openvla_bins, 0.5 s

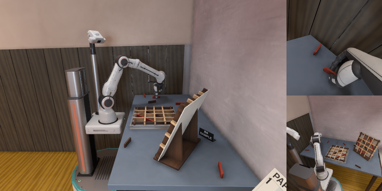R 143 5 1766, 2 93 36, -5 -36 93, 13, tips 22 49 177, 33 84 178, 9 84 177, -14 57 94, -30 55 84. Base. Camera 554, -3 -96 -29

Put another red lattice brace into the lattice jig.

128 128 128 128 128 128 0 128 134 127 128 123 127 128 124 128 128 128 128 128 128 128 128 128 128
